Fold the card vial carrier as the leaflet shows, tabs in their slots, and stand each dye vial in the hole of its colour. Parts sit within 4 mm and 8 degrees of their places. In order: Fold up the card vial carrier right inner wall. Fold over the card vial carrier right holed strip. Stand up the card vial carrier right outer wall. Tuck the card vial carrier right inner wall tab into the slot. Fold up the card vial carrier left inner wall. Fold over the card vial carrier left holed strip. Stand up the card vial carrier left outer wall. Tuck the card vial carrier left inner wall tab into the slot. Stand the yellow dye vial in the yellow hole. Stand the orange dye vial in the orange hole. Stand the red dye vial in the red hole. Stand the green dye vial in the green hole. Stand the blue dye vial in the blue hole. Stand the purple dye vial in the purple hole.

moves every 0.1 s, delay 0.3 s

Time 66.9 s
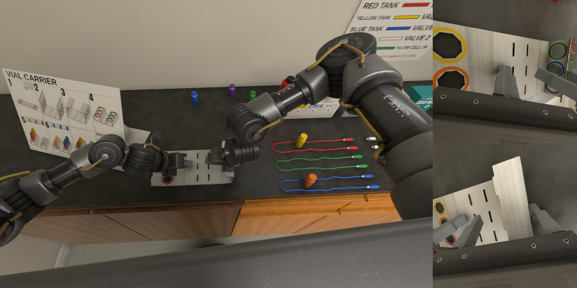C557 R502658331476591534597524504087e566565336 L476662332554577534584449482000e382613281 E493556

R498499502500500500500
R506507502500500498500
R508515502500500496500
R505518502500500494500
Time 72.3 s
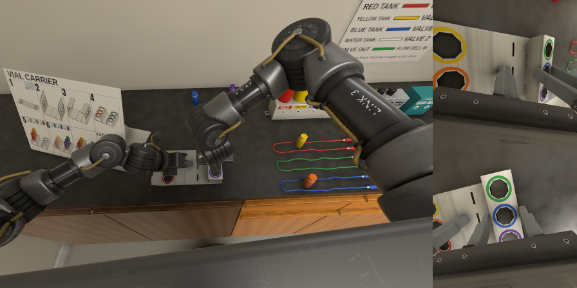C557 R498657332499594535600500503051e541558335 L476663333555577534584449481000e382613281 E493556

R499510502
R499513502 L500515499498500502500
R499514502
R499509503
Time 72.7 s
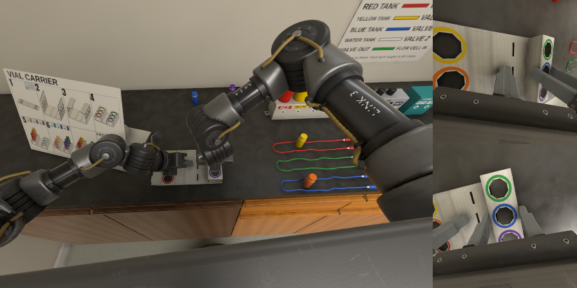C557 R498658332499594535600500503051e541559335 L476663333555577534584449481000e382614282 E493556

hold
hold
R498502502
hold
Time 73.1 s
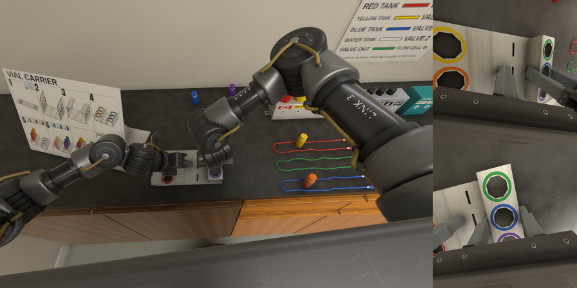C557 R498661331499594534600500503051e541561335 L476662333554577534584449482000e382613281 E493556

hold
R499502502500500500514 L500506499
R500501502500500500519 L500498499
R501501502 L500497499
L500498499
hold
